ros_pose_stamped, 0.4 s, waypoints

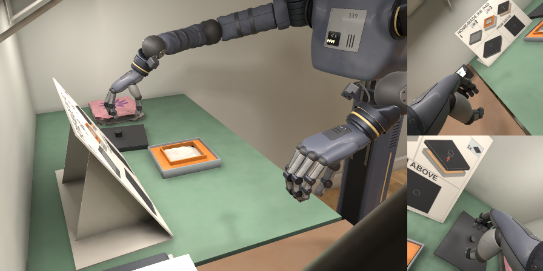R 699 -315 109, 1 1 -100, 97 -26 1, 51, tips 15 12 124, 21 78 125, 4 79 125, -12 79 122, -28 81 109. L 576 328 131, 16 -6 -99, -93 34 -17, 35, tips 15 -22 124, 21 -72 126, 4 -72 125, -13 -73 122, -28 -74 109. Camera 1016 710 483, -46 -79 -40, -86 51 -2
right_pose: {position: {x: 0.6987, y: -0.3149, z: 0.1086}, orientation: {x: 0.794, y: 0.608, z: 0.006, w: 0.001}}
right_gripper: {position: 0.0513}
right_thumb: {thumb_x: 0.0149, thumb_y: 0.0122, thumb_z: 0.1244}
right_index: {index_x: 0.0209, index_y: 0.0776, index_z: 0.1255}
right_middle: {middle_x: 0.0043, middle_y: 0.0795, middle_z: 0.1251}
right_ring: {ring_x: -0.0124, ring_y: 0.0791, ring_z: 0.1216}
right_little: {little_x: -0.0278, little_y: 0.0812, little_z: 0.1090}
left_pose: {position: {x: 0.5756, y: 0.3277, z: 0.1314}, orientation: {x: -0.572, y: 0.816, z: -0.070, w: 0.050}}
left_gripper: {position: 0.0351}
left_thumb: {thumb_x: 0.0150, thumb_y: -0.0220, thumb_z: 0.1241}
left_index: {index_x: 0.0209, index_y: -0.0720, index_z: 0.1255}
left_middle: {middle_x: 0.0038, middle_y: -0.0722, middle_z: 0.1250}
left_ring: {ring_x: -0.0127, ring_y: -0.0726, ring_z: 0.1217}
left_little: {little_x: -0.0279, little_y: -0.0744, little_z: 0.1094}

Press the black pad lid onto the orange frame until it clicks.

right_pose: {position: {x: 0.7310, y: -0.3819, z: 0.0971}, orientation: {x: 0.804, y: 0.595, z: 0.002, w: 0.002}}
right_gripper: {position: 0.0404}
right_thumb: {thumb_x: 0.0154, thumb_y: 0.0188, thumb_z: 0.1243}
right_index: {index_x: 0.0209, index_y: 0.0752, index_z: 0.1255}
right_middle: {middle_x: 0.0043, middle_y: 0.0775, middle_z: 0.1250}
right_ring: {ring_x: -0.0124, ring_y: 0.0780, ring_z: 0.1216}
right_little: {little_x: -0.0278, little_y: 0.0801, little_z: 0.1090}
left_pose: {position: {x: 0.5756, y: 0.3283, z: 0.1315}, orientation: {x: -0.572, y: 0.816, z: -0.070, w: 0.050}}
left_gripper: {position: 0.0343}
left_thumb: {thumb_x: 0.0152, thumb_y: -0.0221, thumb_z: 0.1241}
left_little: {little_x: -0.0279, little_y: -0.0745, little_z: 0.1094}
